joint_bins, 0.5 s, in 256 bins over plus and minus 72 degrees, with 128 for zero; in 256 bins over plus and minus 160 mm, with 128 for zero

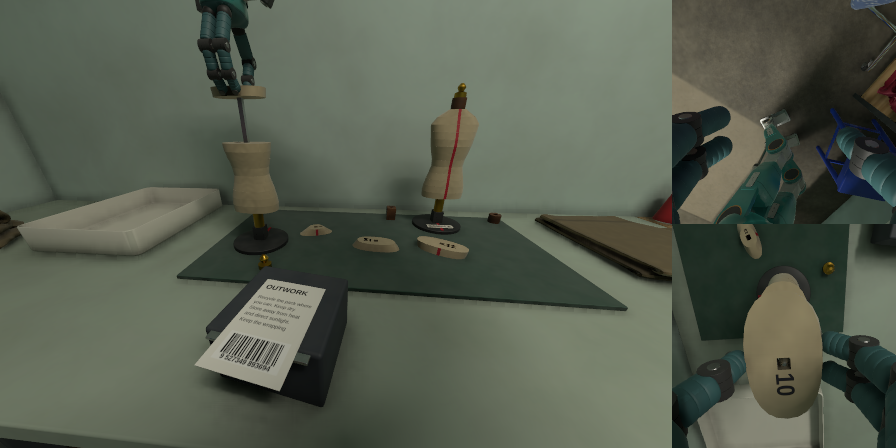R joints 108 61 -74 58 -81 104 80, 582 -323 1116, 0 0 -100, -52 85 0, 48, tips 0 -33 145, 12 32 147, -12 32 147. L joints 114 132 -93 122 -73 97 -12, 245 500 1061, -1 0 -100, 91 -42 -1, 73, tips 0 46 145, 12 -44 147, -12 -44 147. Torso joints 468. Base. Head -52 24. Camera 165 -72 1053, 57 -72 -40, -78 -62 0

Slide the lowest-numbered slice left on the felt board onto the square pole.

123 129 128 133 127 123 129 67 128 128 128 128 128 128 128 128 128 128 128 128 128 128 128 128 147 128 128 128 128 128 128 128 128 128 128 128 128 128 128 128
